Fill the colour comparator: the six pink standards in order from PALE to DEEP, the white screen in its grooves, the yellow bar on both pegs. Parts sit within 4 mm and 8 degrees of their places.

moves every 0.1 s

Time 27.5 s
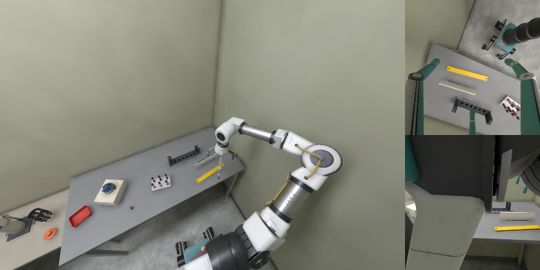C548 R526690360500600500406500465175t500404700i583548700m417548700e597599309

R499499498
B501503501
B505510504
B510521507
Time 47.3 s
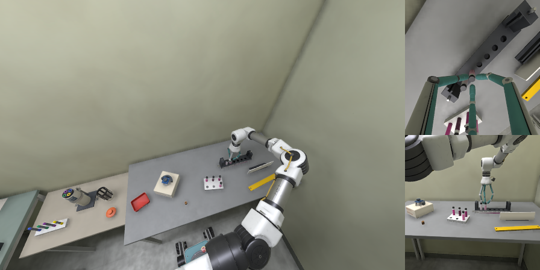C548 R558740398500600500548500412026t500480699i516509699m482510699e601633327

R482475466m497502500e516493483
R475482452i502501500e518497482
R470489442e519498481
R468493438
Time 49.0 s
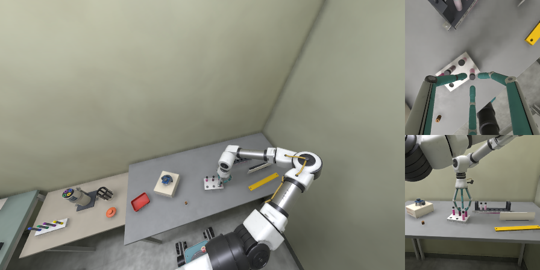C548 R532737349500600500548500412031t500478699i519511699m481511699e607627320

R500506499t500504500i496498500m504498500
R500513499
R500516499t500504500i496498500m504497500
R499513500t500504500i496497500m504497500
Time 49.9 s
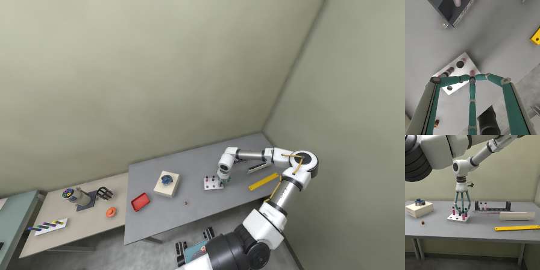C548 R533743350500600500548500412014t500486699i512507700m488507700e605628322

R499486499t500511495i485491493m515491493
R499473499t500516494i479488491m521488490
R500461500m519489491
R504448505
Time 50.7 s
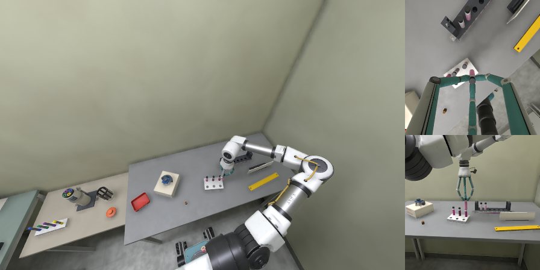C548 R537719357500600500548500412011t500487698i510506699m490506699e612625313

R537484557
R539493560
R541498560
R541500561
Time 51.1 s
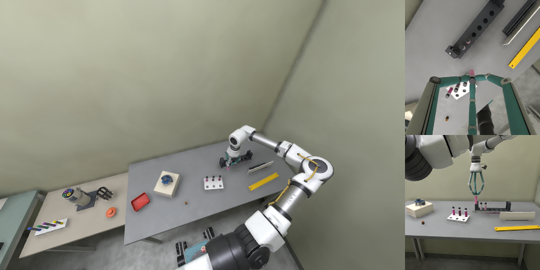C548 R549716375500600499548499412011t500487698i510506699m490506699e611626314

R541503560
R539511559
R536521554e485512522
R528535541e487518522
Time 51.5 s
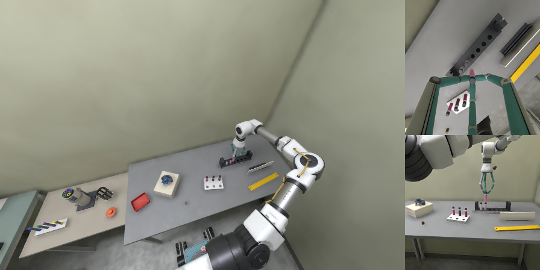C548 R562719394500600499548499412011t500487698i510506699m490506699e607627319

R519543528
R511541514
R504530506
R501517501i481487491m519490492
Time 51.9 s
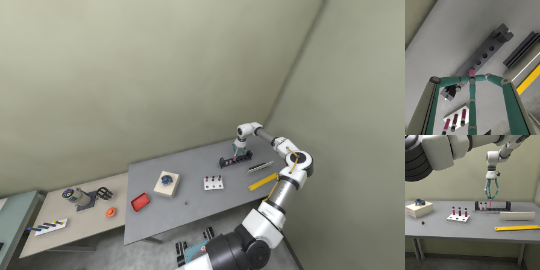C548 R567732401500600499548499412011t500487698i510506699m490506699e603632324

hold
hold
R499499498501500500500
hold
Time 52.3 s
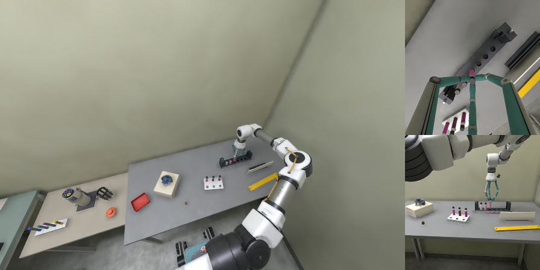C548 R567734401500600500548500412011t500487698i510506699m490506699e603633324

R499498498
R499499498
R500501497
R500504496
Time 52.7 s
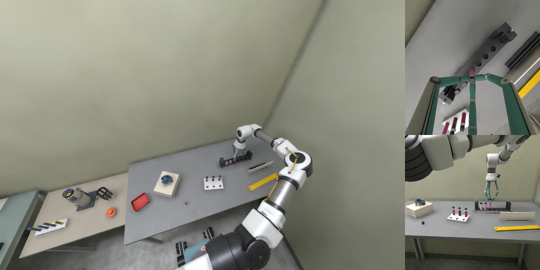C548 R567735401500600500548500412011t500487698i510506699m490506699e604633324

R500508496
R500511497
R499514498i480488491m518489493
R499515499
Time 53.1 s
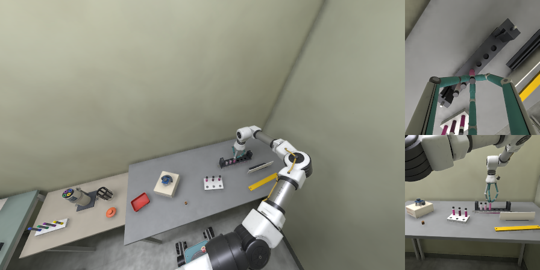C548 R567739401500600500548500412011t500487698i510506699m490506699e604634325

R499514499
R499512499
hold
R499503499
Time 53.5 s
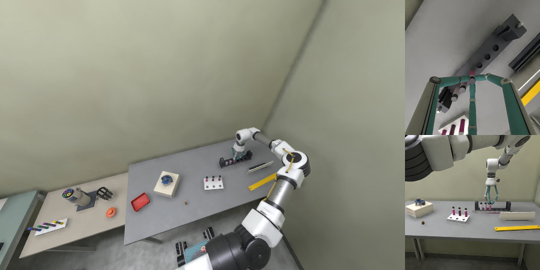C548 R567743401500600500548500412011t500487698i510506699m490506699e603635326

hold
hold
hold
R499499498t500507498i490494496m509495497
Rt500501500i500500501m500500501
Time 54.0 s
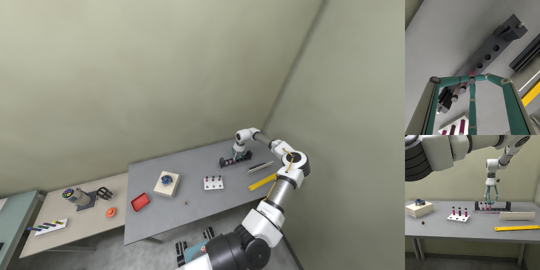C548 R567743401500600500548500412012t500487698i510506699m490506699e603635326

R499500498t500499500i501500500m499500500
R500498498t500498500i501501500m499501500
R500494498i501501499m499501499
R498486498t500498500i502501500m498501500
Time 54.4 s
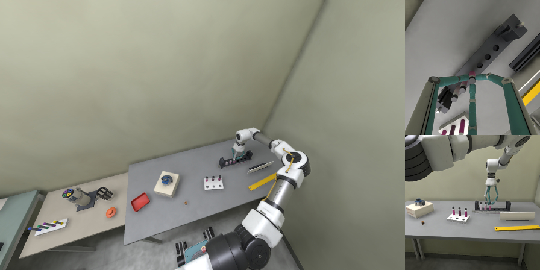C548 R567743401500600500548500412017t500485698i512508699m488507699e603635326

R491474493t500493500i506503500m493504500
R481466486i506503500
R466469475t500496501e502488494
R452477466t500499501i502501500m498501500e499488496
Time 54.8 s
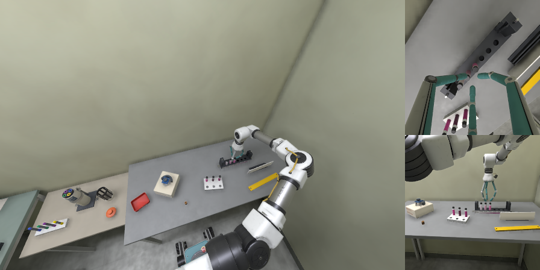C548 R562735398500600501548501412030t500478699i518511699m481511700e604631324

R443486459e494489501
R438492457
R437495456
R437496455
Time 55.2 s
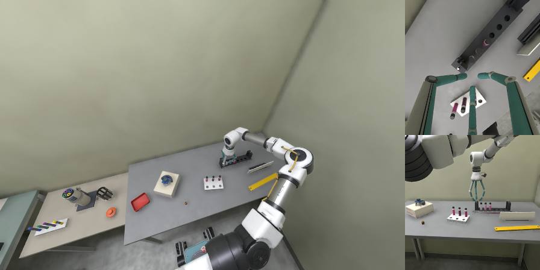C548 R542731384501600501548500412031t500478700i519511699m481511700e601626324

R437496455
R437497455e474485513
R437497455e470486515
R438500456e467488516
